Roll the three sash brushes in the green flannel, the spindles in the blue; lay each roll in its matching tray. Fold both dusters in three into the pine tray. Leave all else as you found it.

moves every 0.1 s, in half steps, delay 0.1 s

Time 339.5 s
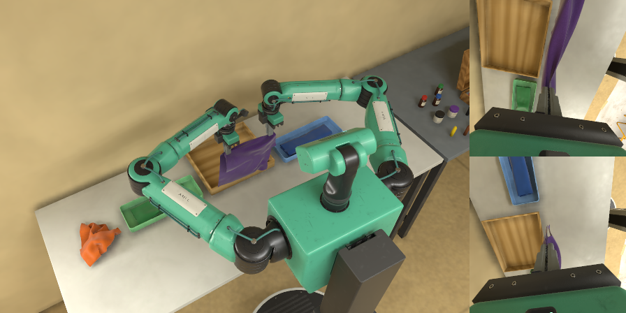C549 R534818548500600500552500415003e626770553 L493819523500600500553500415002e433763451

hold
hold
hold
hold
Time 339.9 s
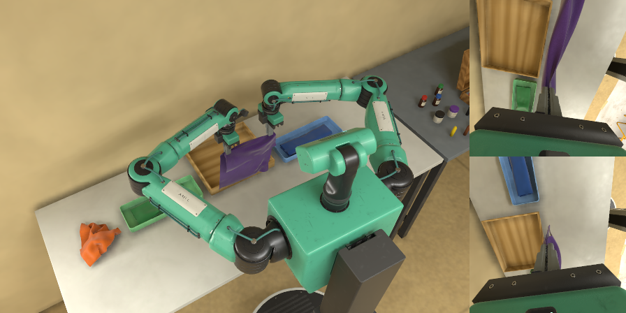C549 R534818548500600500552500415003e626770553 L493819523500600500553500415002e433763451

hold
hold
hold
hold
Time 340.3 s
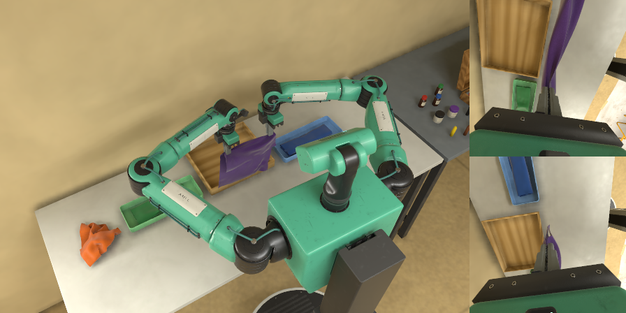C549 R534818548500600500552500415003e626770553 L493819523500600500553500415002e433763451

hold
R492496509502500501500 L492496509502500501500
R484494524507500504500 L482494524507502504500
R472490540511502507500 L473490542511502507500
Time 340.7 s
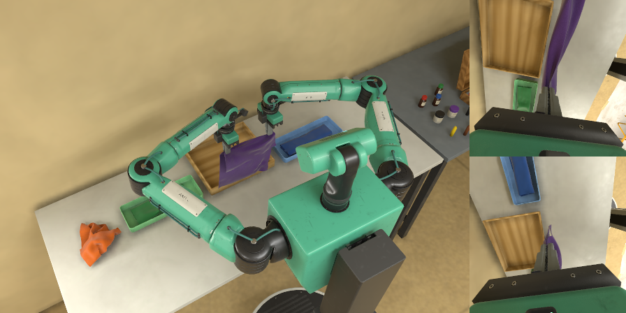C549 R532818551498600502552502415003e625770553 L491819526499600502553502415002e433763452

R465490550513502509500 L466490552513502509500
R463496555515500508500 L463494557516502510500
R462506553517500507500 L463504557516502510500e510498514
R467522548517500507500 L468522552515500508500
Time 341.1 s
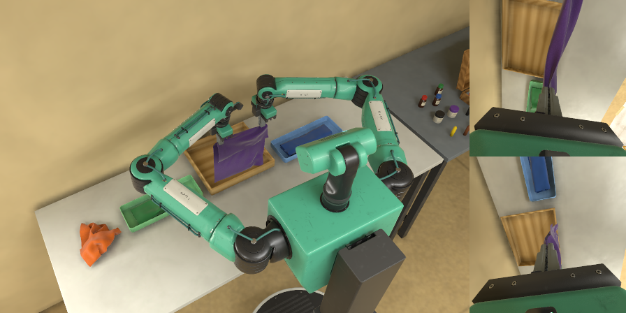C549 R524817562493599512551514415003e621769553 L483818538493599512551514415002e435763454

R472536544515500508500 L472536544515500508500
R475546541513500509500 L475546541513500509500
R476546543513500509500 L476546543513500509500
R476544543512500507500 L474544544512500507500
